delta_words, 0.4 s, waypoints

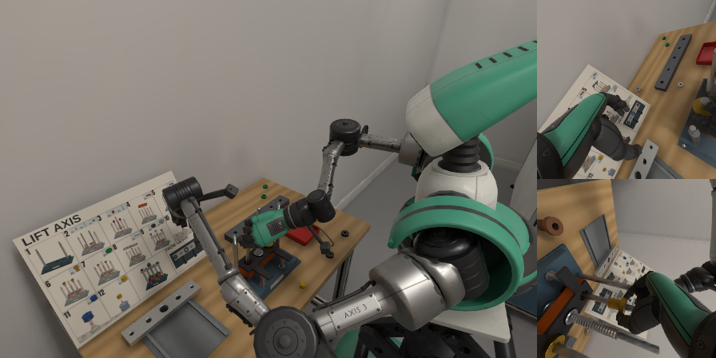R -47 554 618, -56 60 57, -71 0 -70, 15, tips 15 26 124, 15 67 126, 6 45 63, -10 43 55, -22 42 50. L -184 534 611, 0 100 1, 31 0 -95, 66, tips 16 -6 124, 24 -87 125, 7 -88 125, -10 -40 66, -22 -40 59. Base. Camera 1498, 1 51 86, 100 -1 0

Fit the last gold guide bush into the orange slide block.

R down 64 near 1 tipaway 4 tipleft 4 close 15t501510498i501489497m500500500r500500500l500500500 L left 1 away 1 tipaway 0 close 1t500500500i500500500m500500500r500500500l500500499 B500500500
